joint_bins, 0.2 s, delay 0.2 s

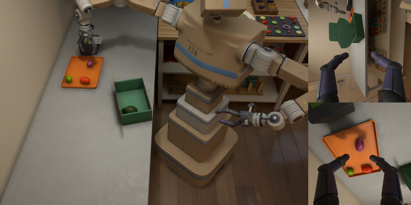R joints 129 63 -140 55 -78 28 -31, 380 -626 118, 13 6 -99, -34 94 1, 51, tips 0 -34 146, 0 34 147. L joints 103 98 -108 125 -28 39 73, 325 271 190, 29 -88 -37, -28 29 -91, 57, tips 0 37 146, 0 -36 147. Torso joints 437. Base. Camera 1120 588 1219, -48 -44 -76, -67 74 0

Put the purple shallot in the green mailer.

112 132 134 133 143 124 136 103 128 128 128 128 128 128 128 128 128 128 128 128 128 116 128 128 128 128 128 128 128 128 128 128
